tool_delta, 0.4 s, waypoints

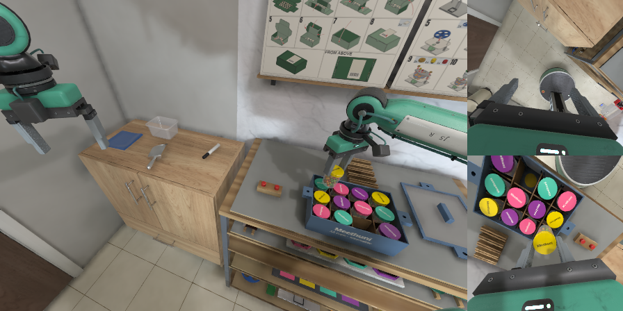R 313 394 412, 1 100 1, -94 1 -33, 45. L -342 233 318, 0 100 0, 99 0 13, 110. Base. Camera 568, 0 64 77, 100 0 0

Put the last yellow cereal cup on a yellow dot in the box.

R642479511499501507497 L500500501500500500500 B500500500
